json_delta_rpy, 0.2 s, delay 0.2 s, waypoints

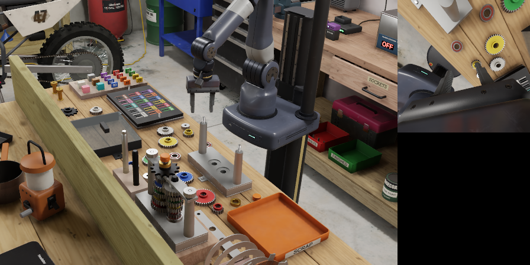R 360 1 138, -1 -1 -100, 83 -55 0, 55. Base. Camera 1472 1212 959, -59 -65 -49, -75 66 3

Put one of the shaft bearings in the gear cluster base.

{"arm": {"position": {"x": 8.1, "y": 39.5, "z": -70.0}, "rotation": {"roll": 0.3, "pitch": -0.6, "yaw": 8.2}}}
